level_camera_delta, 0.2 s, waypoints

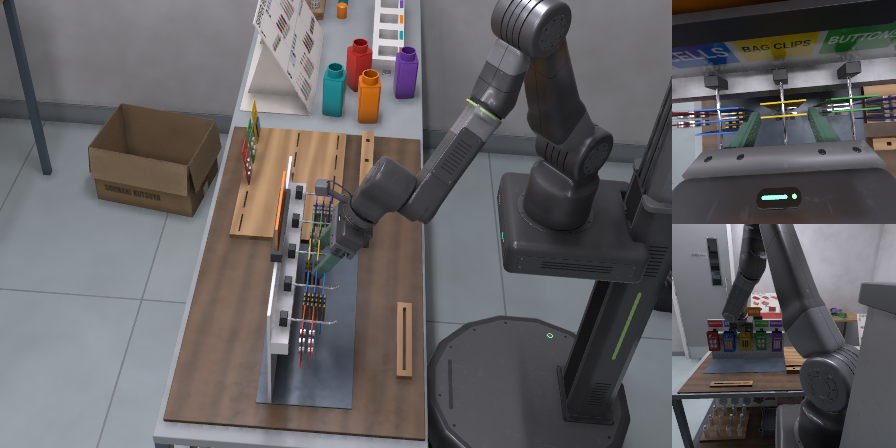R 22 1185 1187, -50 87 2, 5 1 100, 68. Base. Camera 1375, 3 68 73, 100 -4 0

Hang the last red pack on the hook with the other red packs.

R505489500
